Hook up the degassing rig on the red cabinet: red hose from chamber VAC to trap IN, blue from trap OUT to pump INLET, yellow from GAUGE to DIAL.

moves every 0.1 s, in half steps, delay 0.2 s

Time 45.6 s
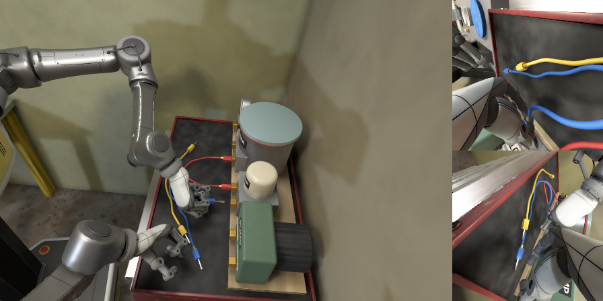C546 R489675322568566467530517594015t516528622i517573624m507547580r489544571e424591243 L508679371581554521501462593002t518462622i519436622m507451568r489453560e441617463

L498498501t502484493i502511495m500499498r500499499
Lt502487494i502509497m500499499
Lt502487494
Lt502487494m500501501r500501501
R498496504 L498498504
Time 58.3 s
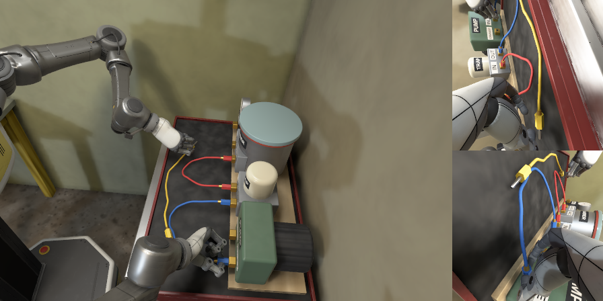C546 R518680326578560481508521598003t517536622i520562621m507549567r489547560e435597252 L487682434557562554436492576016t516472622i518427623m507453580r489457571e410630505

R510500497t503528488
R499500498t503528488
R492500498t503528487
Rt503528487i504478486
Rt503528487
Rt503528487
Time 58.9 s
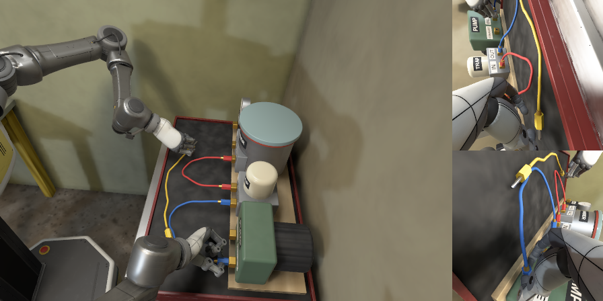C546 R517680326578559481508521597003t517536622i520562622m507549567r489547560e434597251 L488683434557562554436492576016t516472622i518427623m507453580r489457571e410630505

Rt503528487
R497498499t502516494i503487493 L499506503t501497500i500503500
R500498500t500501499i500498499 L503524505499500498500t501495500i500504500
R501498502t500499500i499500500 L504534507t501495500i500504500e499518498
Rt500499500i499501500 L501530506t501495500i501504500
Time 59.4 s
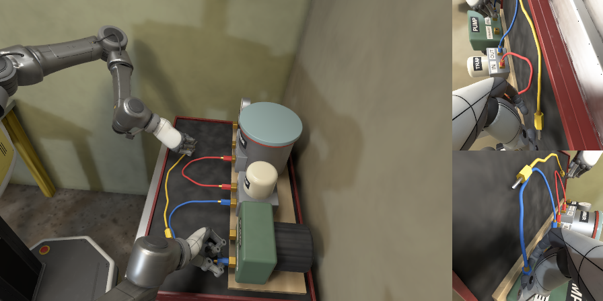C546 R517680326578559481508521597003t517536622i520562622m507549567r489547560e434596252 L488683434557562554436492576013t516470622i518429623m507453580r489457571e410631505

R498492501t500499500i500501500 L499518503t501495500i501504500
R489484501i500501500 Lt501495500i501505500
R480470505t499496500i499504500 Lt500495499i500503499
R468454509t499494500i499509500m500499505r500498505 Lt501485494i502513494m500500497r500499498
R465448511i499508501m500499506r500497507 Lt503475488i505522487r500500497
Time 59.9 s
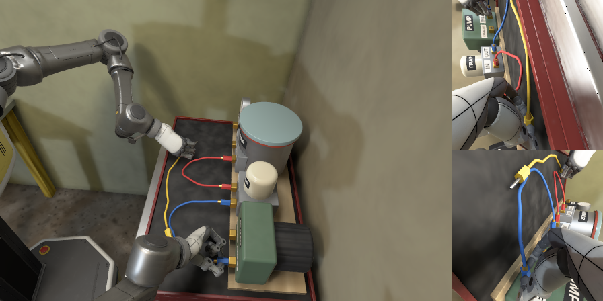C546 R516678326578559481508521597007t517534622i519565622m507549567r489547560e433594251 L489688435558562554436493577006t517465623i518433624m507453580r489457571e409633505

R471458510m500500506r500497507 Lt503472486i505524485m500500496r500500497
R481474504m500500506r500499505 Lt503472487i505523488m500500497r500500497
Rm500499506r500500504 Lt503473487m500500497r500500497
Rm500499505 Lt503473487m500500497r500500497
Lt503472486m500500497r500499497
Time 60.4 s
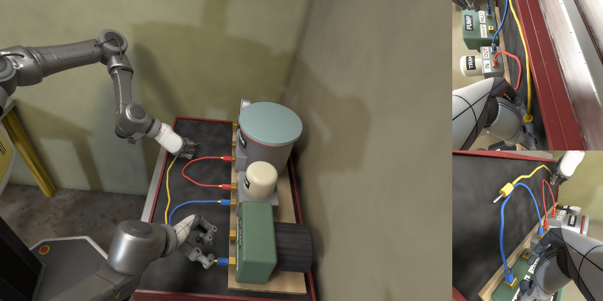C546 R510668328578559481508521597016t516528622i518573623m507548577r489544570e429586251 L489689435557562554436493577002t518462622i519436622m507453575r489457566e409633505

Lt503472486m500500497r500499497
R497498506499502498500 Lt503472486m500500497r500499497
R493500513499508498500 Lt503472486m500500497r500499498
R490502524502516499500 Lt503472486m500499497
R484506541503526498500 Lt503472486r500498499
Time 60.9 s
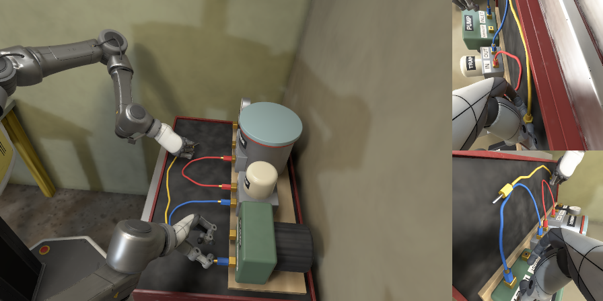C546 R510668329578559480509521597016t516528622i518573623m507547580r489544571e431586252 L489689435557562554436493577002t517463622i519436622m507452570r489455562e409633505

R476510559503534498500e554510564 L498498501t503472486
R469512575503538498500 L498490501t503472486
R464514582503540498500 L498472505500502500500t503473487i504521489
R461514589502542496500 L499452510502508499500t502479490i503516492m500499499r500500499
R459516590502542496500e565516643 L500446521503514501500t501484493i502511496m500499498r500499498
